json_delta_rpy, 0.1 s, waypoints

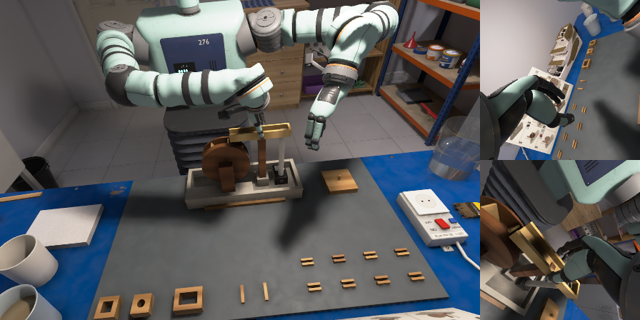R 338 173 235, 3 20 -98, -100 5 -2, 34, tips 12 17 107, 20 63 107, 2 64 107. L 499 273 310, 0 0 -100, -82 57 0, 32, tips 12 -17 104, 18 -62 106, 4 -61 105. Base. Camera 933 106 650, -75 0 -66, 7 99 -7

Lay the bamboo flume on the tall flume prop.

{"right": {"position": {"x": -4.5, "y": -6.2, "z": 37.8}, "grip": 0.71, "thumb": {"thumb_x": 1.2, "thumb_y": -12.0, "thumb_z": -2.3}, "index": {"index_x": -2.3, "index_y": 12.2, "index_z": -1.2}, "middle": {"middle_x": 1.2, "middle_y": 14.5, "middle_z": -1.2}}, "left": {"position": {"x": 0.2, "y": -0.2, "z": 0.0}, "rotation": {"roll": 0.3, "pitch": -0.3, "yaw": -0.2}, "grip": 0.41, "thumb": {"thumb_x": 0.2, "thumb_y": -0.5, "thumb_z": 0.0}, "index": {"index_x": 1.0, "index_y": -0.6, "index_z": 0.0}, "middle": {"middle_x": -1.0, "middle_y": 0.9, "middle_z": 0.0}}, "base": {"forward": 0.3, "left": -0.1, "turn_left": 0.0}}
